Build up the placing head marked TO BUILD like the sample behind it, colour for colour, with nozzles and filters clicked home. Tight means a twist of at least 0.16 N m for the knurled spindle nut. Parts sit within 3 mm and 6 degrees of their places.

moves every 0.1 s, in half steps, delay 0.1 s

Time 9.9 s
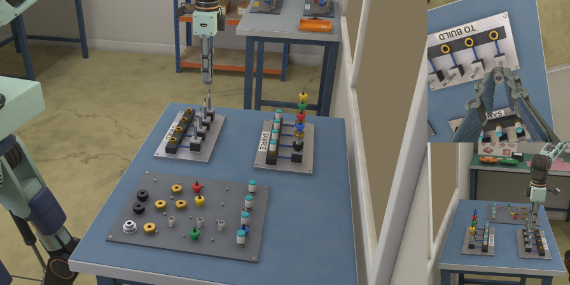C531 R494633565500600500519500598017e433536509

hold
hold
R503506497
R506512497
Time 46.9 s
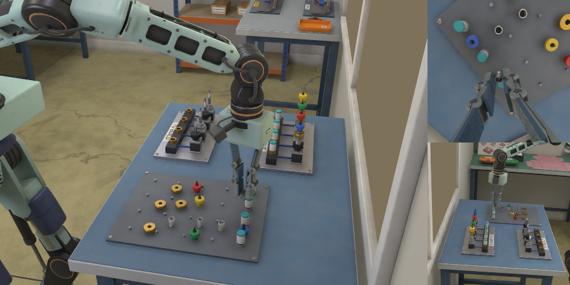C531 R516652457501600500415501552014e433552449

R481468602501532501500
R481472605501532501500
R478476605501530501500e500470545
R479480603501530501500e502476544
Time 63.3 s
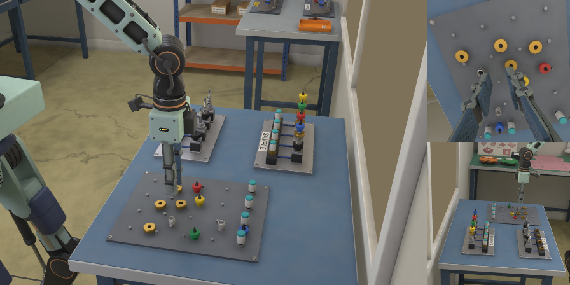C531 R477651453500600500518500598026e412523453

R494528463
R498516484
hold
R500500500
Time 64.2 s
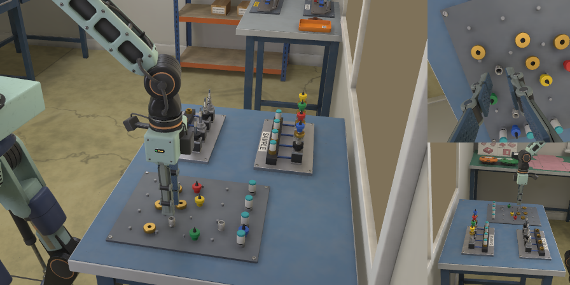C531 R477656446500600500518500598026e412527447

R501518501
R500524500
R500528500
R500528500
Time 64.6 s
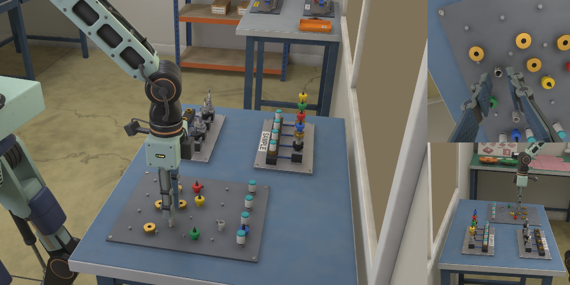C531 R477660446500600500518500598026e414529447

R500524500
R500516500
R500508500
R500504500
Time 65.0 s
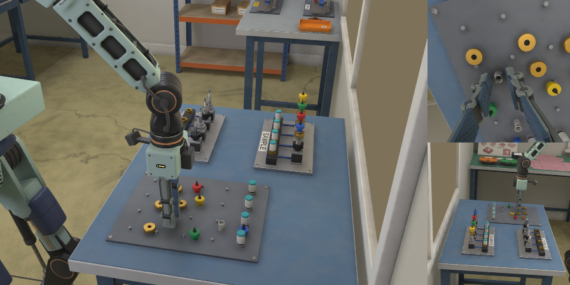C531 R477665446500600500518500598026e417531446

hold
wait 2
R500500500500500500484
hold
hold
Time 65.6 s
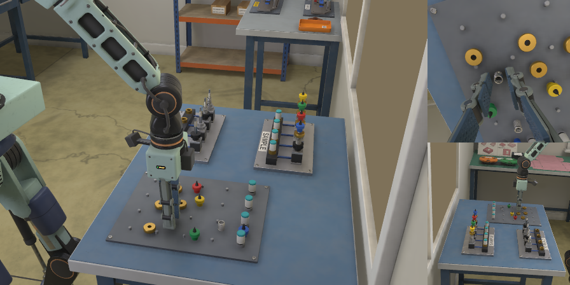C531 R477666446500600500518500598025e417532446

hold
hold
hold
R500500500500500500495
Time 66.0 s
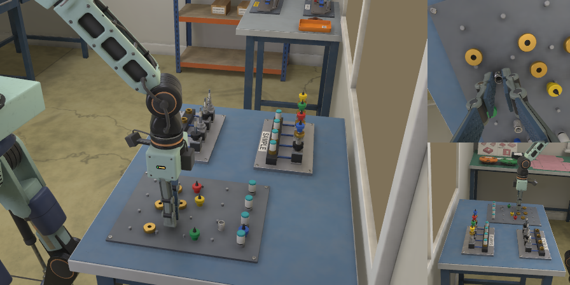C531 R477666446500600500518500598014e417532446

hold
hold
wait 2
R501480501
R501458510
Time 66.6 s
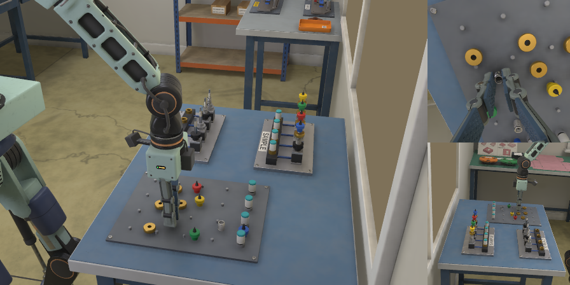C531 R477666446500600500518500598013e417532446

R504444535
R507442564
R512446585
R512452593
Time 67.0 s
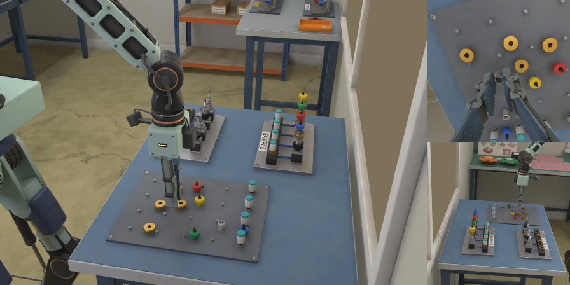C531 R478655453500600500518500598013e414525452

R512460596e502480541
R512464599e504486538
R513468600
R515470602
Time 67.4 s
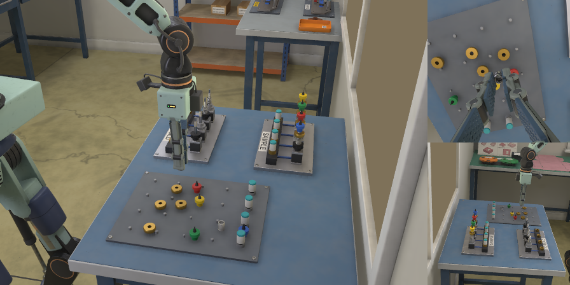C531 R481645474500600499518501598013e414520462

R515472602
R515474602
R512478602
R512480602
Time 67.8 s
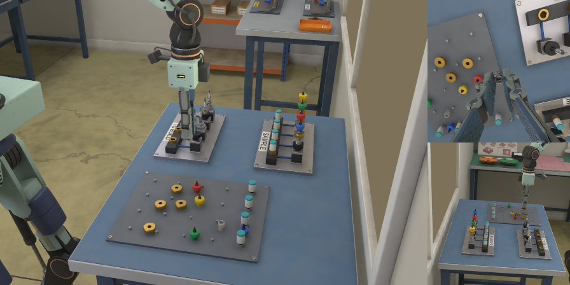C531 R484639497500600499518501598013e417519472

R513482603
R513486603e523514539
R513492600
R513496592
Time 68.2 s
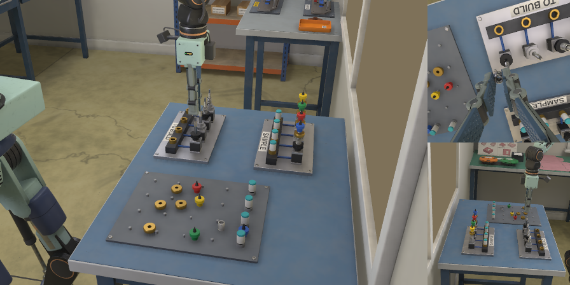C531 R487635517500600499518501598013e422521483

R509506571
R506514545
R503510520
hold
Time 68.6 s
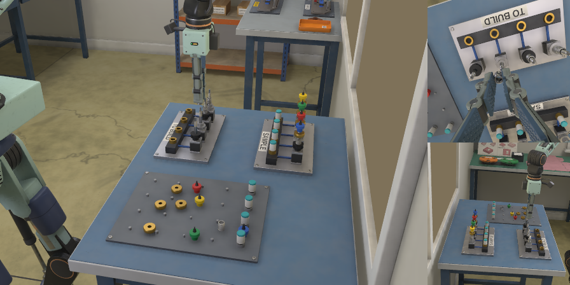C531 R489636535500600499518501598013e426525491

hold
hold
hold
R500506500
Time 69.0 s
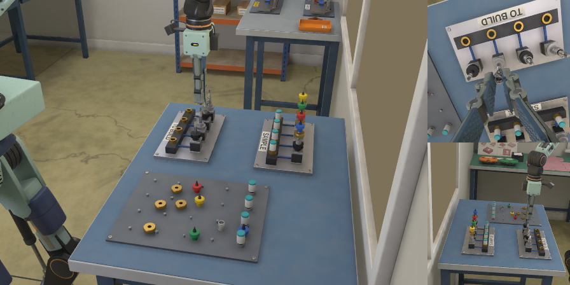C531 R489636536500600499518501598013e427525491

R500512500
R500514500
R500514500501500499500
R499518499
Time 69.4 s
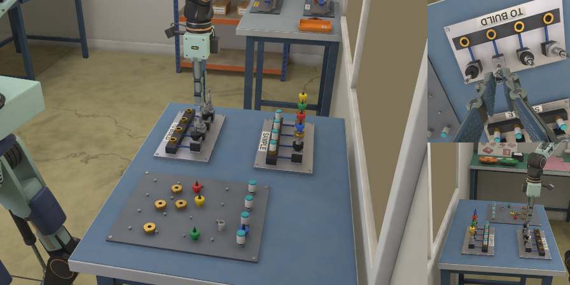C531 R489639536500600499518501598013e427526491

R499524499
R500534500
R500540500
R500536500
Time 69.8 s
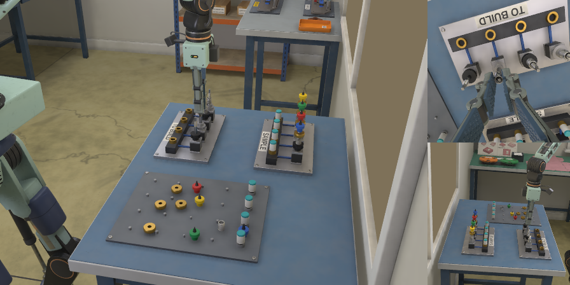C531 R489645536501600500518500598014e429528492

R500526500
R500518500
R500512500
hold
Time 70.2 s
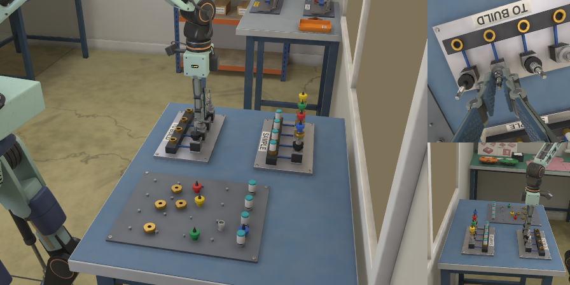C531 R489651535500600500518500598013e431530492

hold
R500500500500500500512
hold
hold
hold
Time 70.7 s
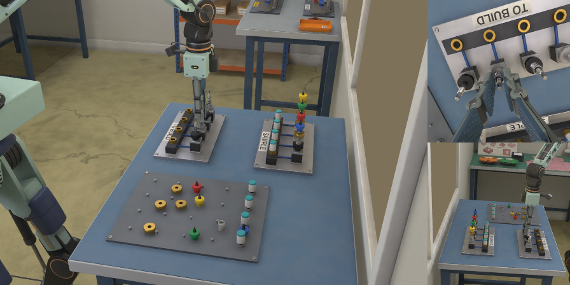C531 R489651535500600500518500598019e431531493

hold
hold
R500480500
R499458499
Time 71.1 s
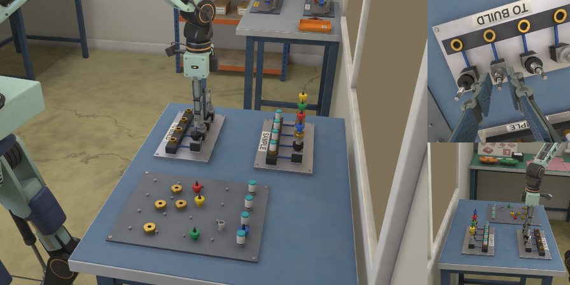C531 R489650535500600500518500598026e431531493

R500432492e477474483
R504424479
R510444445
R515472414
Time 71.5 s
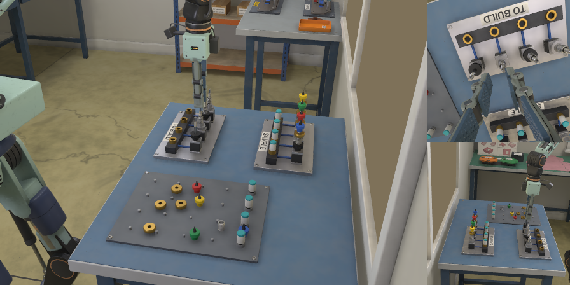C531 R490636532501600500518500598026e426525489

R516494398
R516506395
R516512398
R516516398
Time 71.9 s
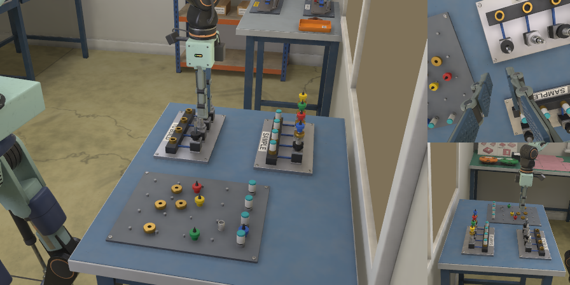C531 R493635510500600500518500598026e423523479

R516520398
R516520398e504518450
R516522398e505520449
R518524399e505522455
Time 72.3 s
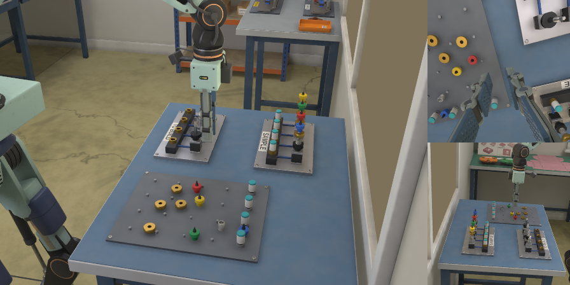C531 R497639488500600500518499598026e423525469

R518526399e505526458
R516528401e507530456
R515530402e507532456
R515534402e508536458
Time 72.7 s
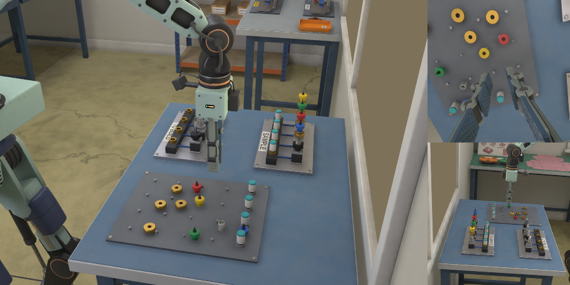C531 R500645466500600501518499598026e424531459

R514538407e511540460
R512538416e510540465
R510536439e508534474
R505530463e508524486
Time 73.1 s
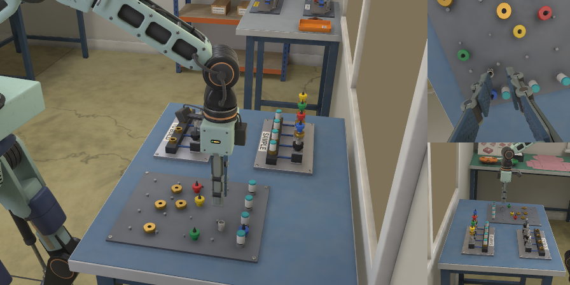C531 R503653446500600501518499598026e426540449

R504516484e506512494
R501504496497500500500e501502499
Re499498501
hold
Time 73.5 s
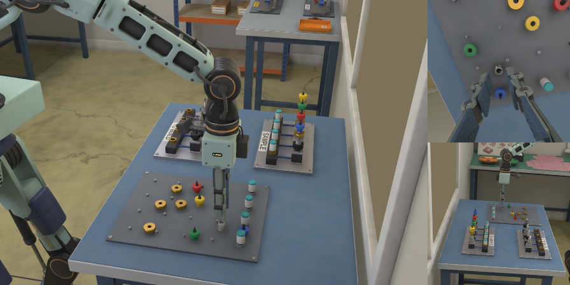C531 R503656443500600500518500598026e427543447

hold
hold
R500508500
R501516501
R501522501
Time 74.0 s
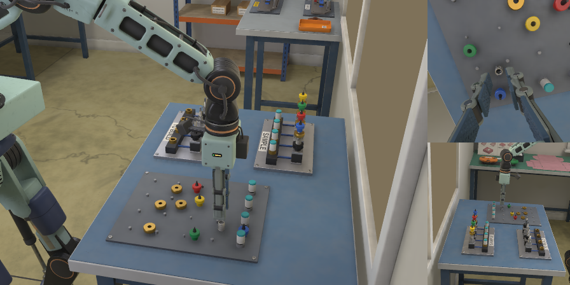C531 R503657443500600500518500598026e427544447

R501526499
R501528499
R500528500
R500522500
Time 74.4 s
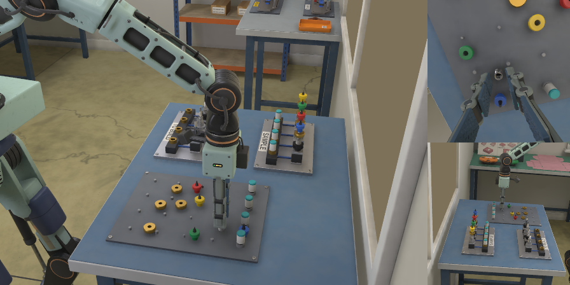C531 R503663443500600500518500598026e429547447

R500512500
R500506500
hold
hold
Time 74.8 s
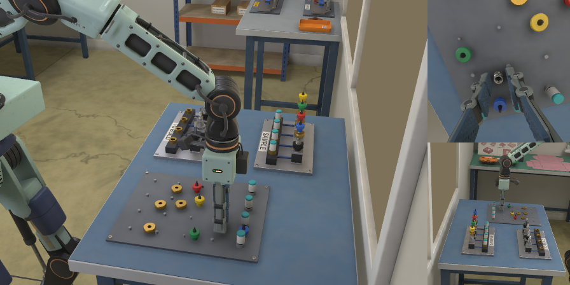C531 R503666443500600500518500598026e430548447

hold
R500498500500500500484
hold
R500500500
hold
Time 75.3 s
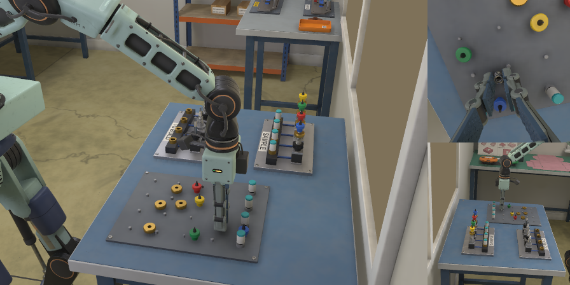C531 R503666443500600500518500598014e430548447

hold
hold
R500500500500500500495
hold
hold
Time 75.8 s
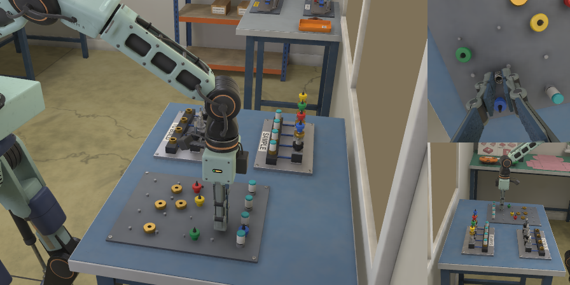C531 R503666443500600500518500598014e430548447

hold
hold
R500482503
R497460511
R490446538
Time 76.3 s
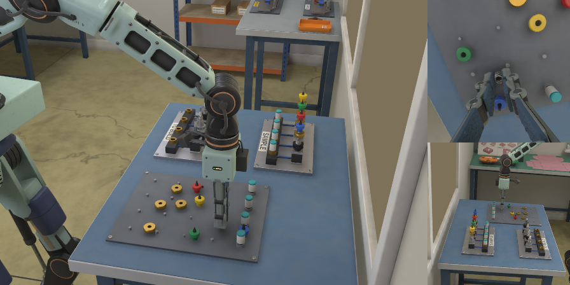C531 R503663444500600500518500598014e429547447

R483446568
R482450586
R481454593
R479458595
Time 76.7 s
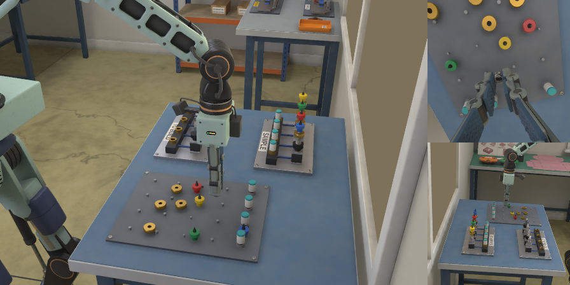C531 R501653456501600499518500598014e426536454

R478462596e486464537
R477464598
R478466596
R478468599
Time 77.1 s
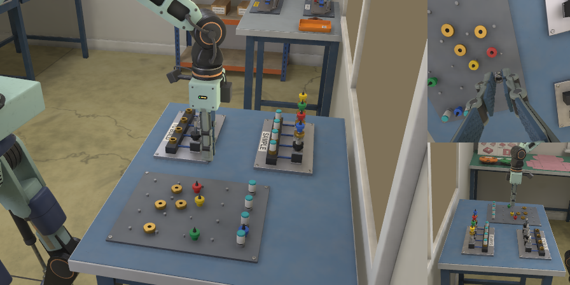C531 R495643480500600499518501598014e423527463

R478472599
R478474599
R478476599
R478482596
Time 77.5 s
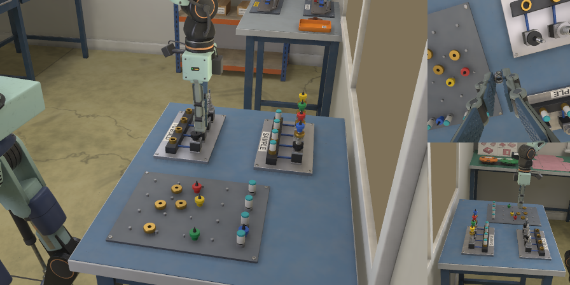C531 R491638499500600499518501598014e421522474

R478490591e502496533
R483502568503500500500
R492510542
R497508520
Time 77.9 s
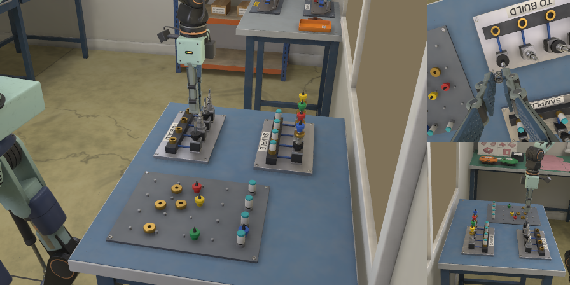C531 R487636519500600500518500598014e421520482

hold
R499500499
hold
R500502500
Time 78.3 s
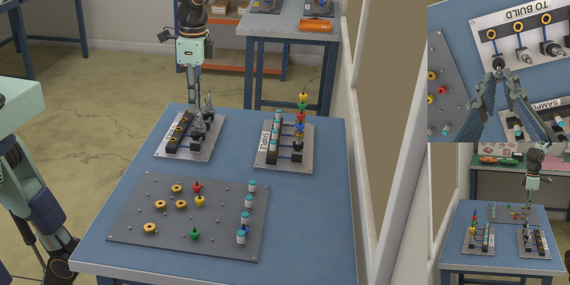C531 R486636521500600500518500598014e422521483

R501506499
R501512499
R500514500
R500516500
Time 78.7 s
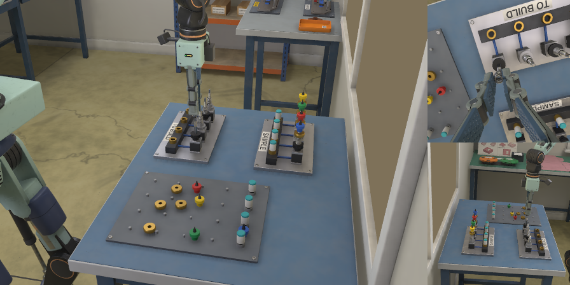C531 R486638521500600500518500598014e422521483

R500518500
R500524500
R500532500
R500540500
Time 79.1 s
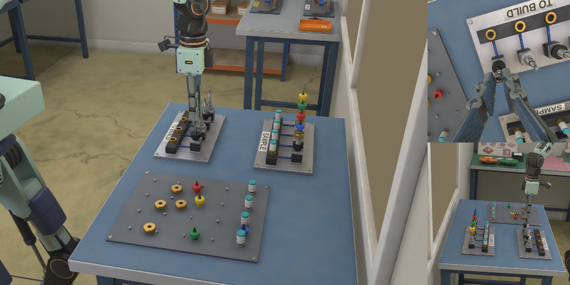C531 R486643521500600500519500598014e424523483

R500534500
R499526501
R500518500
R500512500
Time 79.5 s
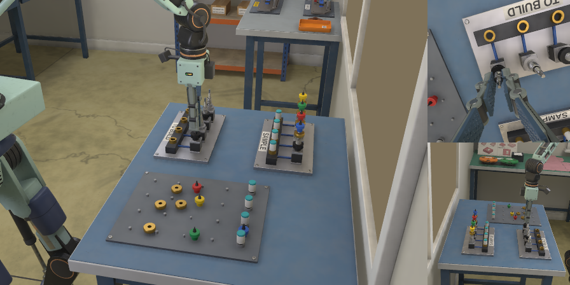C531 R486650521500600500518500598014e427526484

R500506500
hold
hold
R500502500500500500523
hold
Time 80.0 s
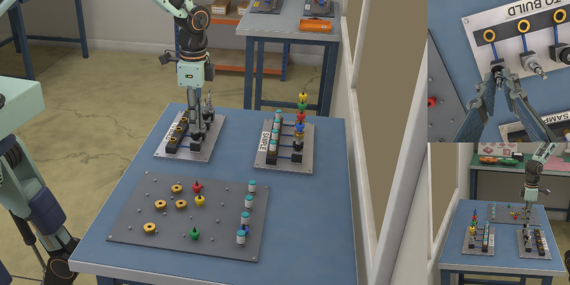C531 R487651521500600500518500598014e428527484

hold
hold
hold
hold
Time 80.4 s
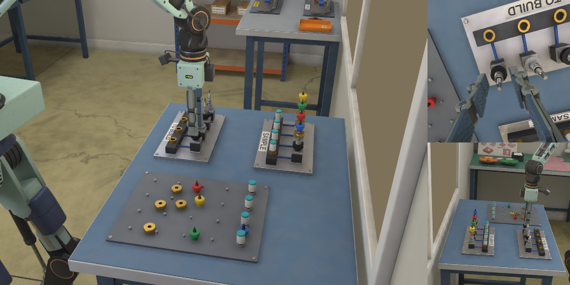C531 R487651521500600500518500598037e428527484

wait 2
R500488500
R500476500
R500460500
R500450497500498500500
